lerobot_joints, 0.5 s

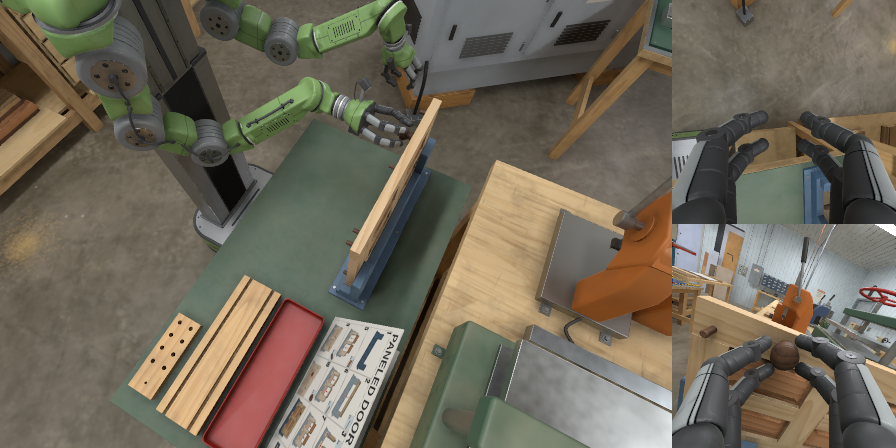R joints -46 -11 42 81 94 58 -68, 599 79 302, 100 0 0, 0 -91 41, 25, tips 18 -20 147, 18 20 147, -18 20 147, -18 -20 147. L joints 20 -24 79 64 129 123 -68, 496 391 169, 26 25 -93, 97 -7 25, 35, tips 19 25 146, 18 -26 147, -18 -26 147, -18 25 147. Torso joints 687. Base. Camera 712 -497 972, -19 38 -91, 88 47 1
{"right_j1.pos": -46.1, "right_j2.pos": -10.6, "right_j3.pos": 41.7, "right_j4.pos": 80.7, "right_j5.pos": 93.6, "right_j6.pos": 58.4, "right_j7.pos": -68.3, "right_grip.pos": 19, "right_thumb_x.pos": 18.1, "right_thumb_y.pos": -20.4, "right_thumb_z.pos": 147.0, "right_index_x.pos": 18.4, "right_index_y.pos": 20.2, "right_index_z.pos": 146.8, "right_middle_x.pos": -18.4, "right_middle_y.pos": 20.4, "right_middle_z.pos": 146.7, "right_ring_x.pos": -18.4, "right_ring_y.pos": -19.8, "right_ring_z.pos": 146.9, "left_j1.pos": 20.3, "left_j2.pos": -24.4, "left_j3.pos": 78.5, "left_j4.pos": 64.3, "left_j5.pos": 129.0, "left_j6.pos": 122.8, "left_j7.pos": -67.6, "left_grip.pos": 28, "left_thumb_x.pos": 18.7, "left_thumb_y.pos": 25.3, "left_thumb_z.pos": 146.4, "left_index_x.pos": 18.4, "left_index_y.pos": -25.6, "left_index_z.pos": 146.7, "left_middle_x.pos": -18.4, "left_middle_y.pos": -26.0, "left_middle_z.pos": 147.0, "left_ring_x.pos": -18.4, "left_ring_y.pos": 25.4, "left_ring_z.pos": 146.9, "t1.pos": 687.3, "forward.pos": 0.0, "left.pos": 0.0, "turn_left.pos": 0.0}

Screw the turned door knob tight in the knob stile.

{"right_j1.pos": -46.0, "right_j2.pos": -15.4, "right_j3.pos": 51.6, "right_j4.pos": 73.1, "right_j5.pos": 92.1, "right_j6.pos": 57.3, "right_j7.pos": -126.6, "right_grip.pos": 19, "right_thumb_x.pos": 18.1, "right_thumb_y.pos": -20.2, "right_thumb_z.pos": 146.9, "right_index_x.pos": 18.4, "right_index_y.pos": 20.1, "right_index_z.pos": 146.9, "right_middle_x.pos": -18.4, "right_middle_y.pos": 20.1, "right_middle_z.pos": 146.6, "right_ring_x.pos": -18.4, "right_ring_y.pos": -20.1, "right_ring_z.pos": 146.9, "left_j1.pos": 20.3, "left_j2.pos": -24.4, "left_j3.pos": 78.6, "left_j4.pos": 64.3, "left_j5.pos": 129.0, "left_j6.pos": 122.8, "left_j7.pos": -67.6, "left_grip.pos": 27, "left_thumb_x.pos": 18.7, "left_thumb_y.pos": 25.4, "left_thumb_z.pos": 146.4, "left_index_x.pos": 18.4, "left_index_y.pos": -25.5, "left_index_z.pos": 146.8, "left_middle_x.pos": -18.4, "left_middle_y.pos": -25.9, "left_middle_z.pos": 147.0, "left_ring_x.pos": -18.4, "left_ring_y.pos": 24.8, "left_ring_z.pos": 146.9, "t1.pos": 686.9, "forward.pos": 0.1, "left.pos": 0.0, "turn_left.pos": 0.0}
